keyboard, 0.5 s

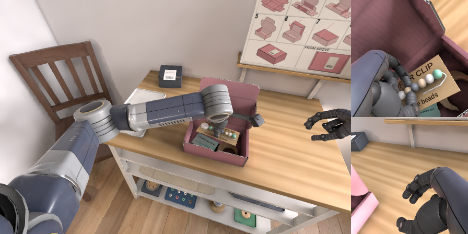R 419 404 329, -70 71 10, 14 0 99, 31, tips 15 24 125, 24 70 125, 7 70 126, -10 40 66, -21 39 60. L 150 474 382, -2 100 -5, -43 -6 -90, 2, tips 18 -34 106, 19 -56 108, 6 -45 63, -11 -43 56, -22 -42 51. Base. Head 12 46. Camera 1336, 0 72 69, 100 0 0

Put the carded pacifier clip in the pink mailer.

L> a1 f54 x2
